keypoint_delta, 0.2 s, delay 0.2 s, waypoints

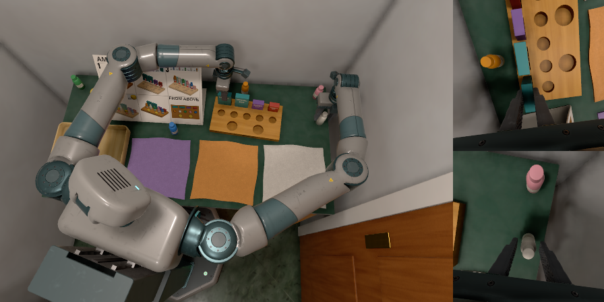R 423 1108 557, 0 100 0, 100 0 -4, 49. L -5 1075 647, 1 100 0, -15 0 -99, 21. Base. Camera 1161, 0 94 34, 100 0 0

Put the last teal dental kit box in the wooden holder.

R501501501504499499495500499 L500500500498500485503500514 B500500499
